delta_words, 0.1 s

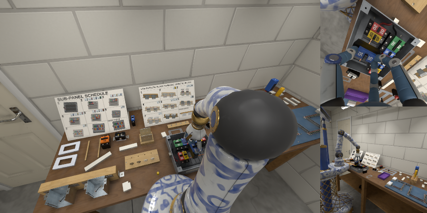R 172 591 359, 0 100 -1, -24 1 97, 27, tips 0 -48 149, 6 5 146, -6 5 146. Base. Camera 1624, 0 67 74, 100 0 0

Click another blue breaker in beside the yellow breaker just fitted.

R left 5 down 31 away 1 tipnear 1 ccw 1 close 15t500528494i488483489m511482488
